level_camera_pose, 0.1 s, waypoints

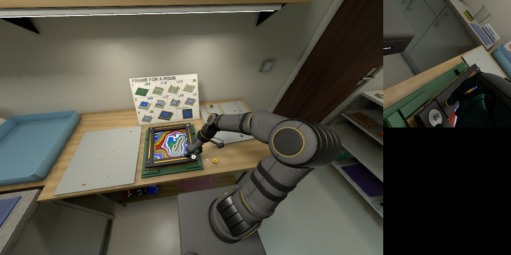R 10 579 321, 0 100 0, -93 0 -37, 19, tips 14 17 90, 14 61 92, 5 37 59. Base. Head -9 49. Camera 652, 0 75 66, 100 0 0
R503645330500600500407500463019t500500500i500500500m500500500 B500500500 E500500

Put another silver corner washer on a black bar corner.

R523632343500600499402500479020t500499500i500501500m500500503 E500499
